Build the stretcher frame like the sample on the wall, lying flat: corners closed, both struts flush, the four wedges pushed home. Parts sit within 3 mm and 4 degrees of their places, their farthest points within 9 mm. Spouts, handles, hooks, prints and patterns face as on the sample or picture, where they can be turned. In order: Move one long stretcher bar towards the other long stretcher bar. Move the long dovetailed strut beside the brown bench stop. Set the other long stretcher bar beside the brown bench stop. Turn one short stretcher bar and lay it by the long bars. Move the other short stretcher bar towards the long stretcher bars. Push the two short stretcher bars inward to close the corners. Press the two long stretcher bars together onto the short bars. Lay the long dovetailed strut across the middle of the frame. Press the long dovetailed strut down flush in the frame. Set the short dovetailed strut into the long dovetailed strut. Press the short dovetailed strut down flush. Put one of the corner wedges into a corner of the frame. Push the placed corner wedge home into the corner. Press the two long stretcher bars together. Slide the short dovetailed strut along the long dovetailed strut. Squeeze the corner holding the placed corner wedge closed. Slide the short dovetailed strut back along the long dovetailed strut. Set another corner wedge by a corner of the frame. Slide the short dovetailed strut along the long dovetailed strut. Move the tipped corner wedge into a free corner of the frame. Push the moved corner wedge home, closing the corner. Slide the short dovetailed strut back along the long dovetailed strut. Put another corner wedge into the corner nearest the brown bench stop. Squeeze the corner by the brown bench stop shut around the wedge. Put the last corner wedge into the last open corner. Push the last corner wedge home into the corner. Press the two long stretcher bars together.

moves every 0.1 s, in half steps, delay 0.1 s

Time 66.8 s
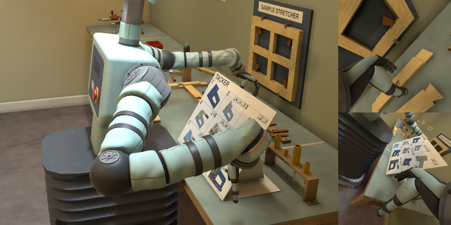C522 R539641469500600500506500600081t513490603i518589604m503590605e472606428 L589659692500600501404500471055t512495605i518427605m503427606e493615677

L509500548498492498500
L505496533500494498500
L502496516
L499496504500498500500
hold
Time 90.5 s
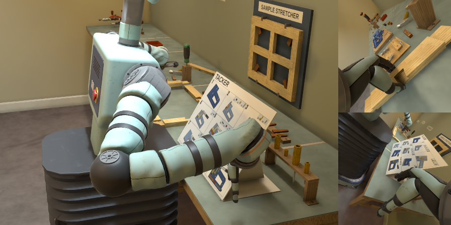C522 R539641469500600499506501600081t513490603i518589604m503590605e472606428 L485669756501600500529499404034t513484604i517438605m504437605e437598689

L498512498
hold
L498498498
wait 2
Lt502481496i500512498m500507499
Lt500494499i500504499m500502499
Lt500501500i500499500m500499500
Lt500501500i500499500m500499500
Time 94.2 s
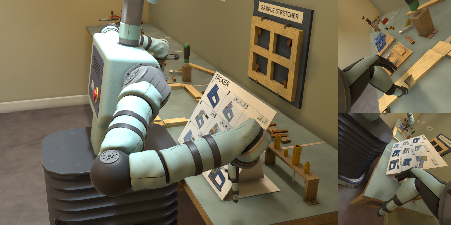C522 R539641469500600499506501600081t513490603i518589604m503590605e472606428 L487659754501600500526499403054t513494605i517428605m504428605e436590689

L560496438499530504500
L567496431499532506500
L569496427499534506500
L569496427499536506500
L569496427499536506500
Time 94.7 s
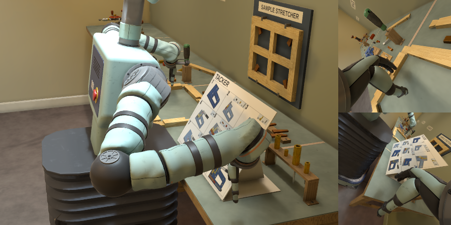C522 R539641469500600499506501600081t513490603i518589604m503590605e472606428 L504659736495600500497500400054t513494605i517428605m504428605e438589690

L569496427499536504500
L569496427499536504500
L569496427501534504500
L569498427501534504500
L569498427501536506500
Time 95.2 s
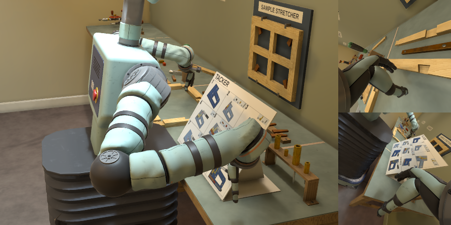C522 R539641469500600499506501600081t513490603i518589604m503590605e472606428 L524659716490599504463500407054t513494605i517428605m504428605e445598691

L568496425501536506500
L567496427501534504500
L567498427504534503500
L569498427504536503500
L569498427503536505500
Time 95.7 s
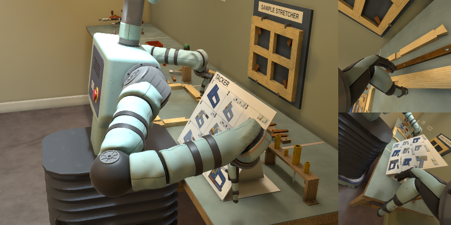C522 R539641469500600499506501600081t513490603i518589604m503590605e472606428 L543659696487599511434500424054t513494605i517428605m504428605e458609689

L567496427504534503500
L567496427504534503500
L567498427504536503500
L567498427504536503500
L563496430506532501500
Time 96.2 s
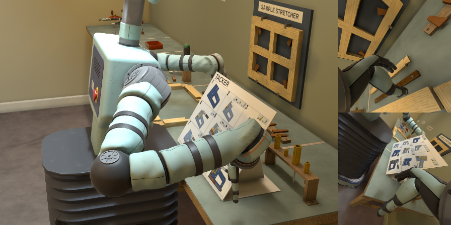C522 R539641469500600500506501600081t513490603i518589604m503590605e472606428 L563658676488597519413499451054t513494605i517428605m504428605e476618684

L558496436504530501500
L543498452502524500500
L529498468502516498500
L513496484500508498500
hold
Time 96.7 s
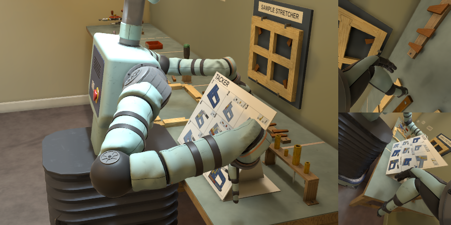C522 R539641469500600500506500600081t513490603i518589604m503590605e472606428 L576658662492597525404500471054t513494605i517428605m504428605e489621677

hold
L498498502500500500500
hold
B498504500
B496510500
B493517500
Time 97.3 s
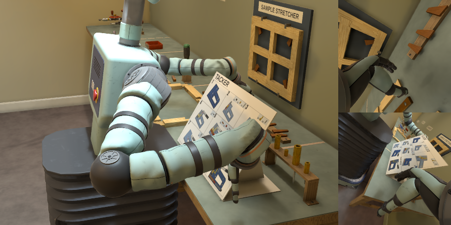C522 R539641469499600500506500600081t513490603i518589604m503590605e471606428 L576658662492597525404500471054t513494605i517428605m504428605e489621678

B489524500
B486531500
B484537500
B481543500
B479548499
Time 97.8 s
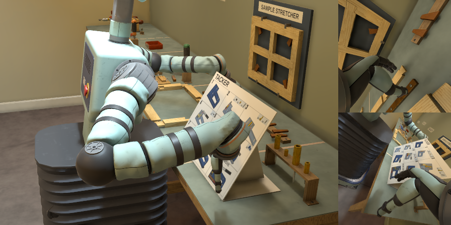C522 R529641481500600500506500600081t513490603i518589604m503590605e461606440 L565658675493597525404500471054t513494605i517428605m504428605e478621690

B477552499
B475556500
B474559500
B473562500
B472563500
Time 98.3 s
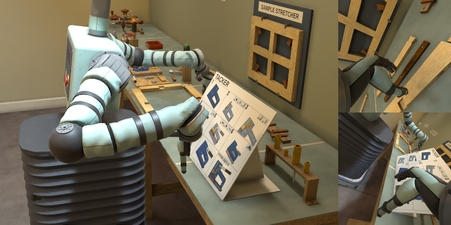C522 R507641506500600500506500600081t513490603i518589604m503590605e440606465 L544658699493597525404500472054t513494605i517428605m504428605e458621714

B471564500
B472564499
B472563499
B473561500
B474559500
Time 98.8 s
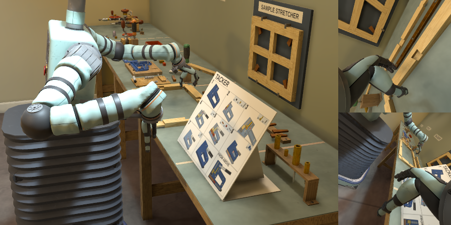C522 R482641535500600500506500600081t513490603i518589604m503590605e414606494 L519658728493597525404500472054t513494605i517428605m504428605e433621743

B476555500
B477551500
B479547500
B481542499
B484536499
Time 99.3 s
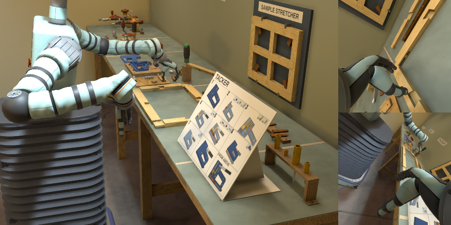C522 R461641560500600499506501600081t513490603i518589604m503590605e393606519 L498658754493597525404500472054t513494605i517428605m504428605e412621768

B487530500
B490523500
B493516500
B496509500
hold
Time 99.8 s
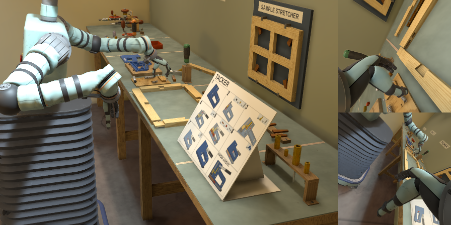C522 R450640573500600499507501600081t513490603i518589604m503590605e383606532 L487659766493597524404500472054t513494605i517428605m504428605e401621781

hold
hold
hold
hold
R510500516500508498500t500501501i500499501m500498500 L489506506t500498500i500502500m500502500
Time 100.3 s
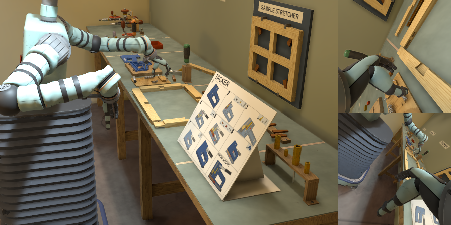C522 R450641573500600500507500600081t513490603i518589604m503590605e382606532 L487658766493597525404500472054t513494605i517428605m504428605e401621782

R530506531501516496500t500505501i500497501 L483514508t500495500i500505500m500505500
R548510547499524494500t500519504i500488503m500493501 L487510504
R562514562499530494500t500507501i500496500m500496500 Lt500495500i500505500m500505500
R571516569497534492500t500504500i500494499m500496500 Lt500496500i500505500m500505500
R572516571498536490500t500500498i500497498m500494499e574522507 Lt500496500i500505500m500505500
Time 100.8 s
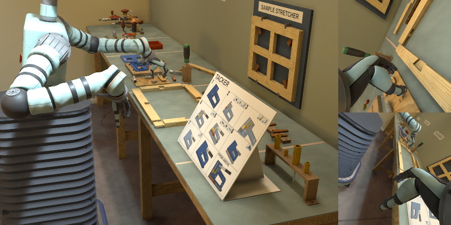C522 R460644583502600499523501597067t513501606i518578607m503584606e390610532 L485661767493597525404500472045t513490605i517433605m504432605e398622782

R572516571499536490500t500505499m500489500e577522509 Lt500496500i500505500m500505500
R572516571498538490500t500503499i500494499m500488500e587514513 Lt500496500i501505500m500505500
R572516573497538492500t500504500i500496500m500489500e594514520 Lt500496500i501505500m500505500
R572516573497536492500t500506500i500494500m500494500e600522533 Lt500496500i500505500m500505500
R572516571495536491500t500511500i500495500m500495500e600532545 Lt500495500i500505500m500505500
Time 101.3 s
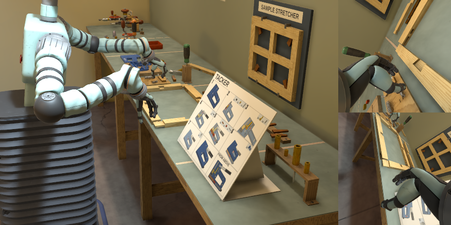C522 R481649602508599493555501583055t513504604i518572605m503571605e414614535 L485661767493597525404500472031t513484605i518440605m504440605e398622782

R574516572495538491500t500511500i500493500m500493500e600546561 Lt500495500i500505500m500505500
R574516574495536491500t500511500i500490500m500489500e594556575 Lt500495500i500505500m500505500
R574516574495536491500t500505499i500495499m500497499e590558588 Lt499495500i500505500m500505500
R574516574495538493500t501518496i500487497m500494498e582552599 Lt499495500i500505500m500505500
R572516573495536493500t500502500i500496500m500496500e575544608 Lt500495500i500506500m500505500
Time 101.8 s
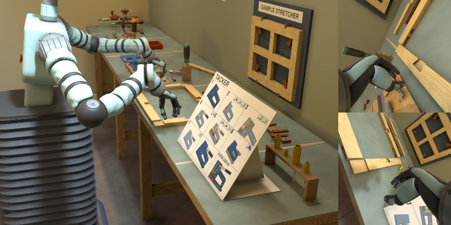C522 R502655621510598485580501560030t513518604i518561605m504560605e440626552 L485661767493597525404500472017t513478605i518448605m504448605e398622782

R570514571493534493500t500501501i500498501m500497501 Lt500495500i500506500m500505500
R565514566493532495500t499498501i500499501m500497501 Lt500495500i500506500m500505500
R549510552494526497500t500502500i500496500m500496500 Lt500495500i500506500m500506500
R531506535496518497500t500503500m500495500 Lt500494500
R514502516t500503500i500496500m500495500 Lt500494500
